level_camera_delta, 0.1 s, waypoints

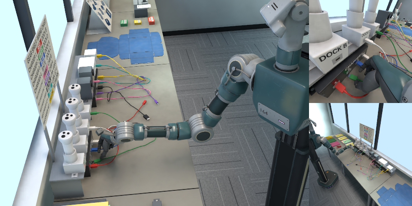R -300 1123 1242, -42 89 -16, -35 0 94, 16, tips 15 25 124, 16 68 125, 6 44 74, -10 40 66, -22 39 59. Base. Camera 1168, -3 57 82, 100 5 0

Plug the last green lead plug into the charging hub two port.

R494512497500500500499t500500500i500500500m500500500r500500499l500500500 B500500500
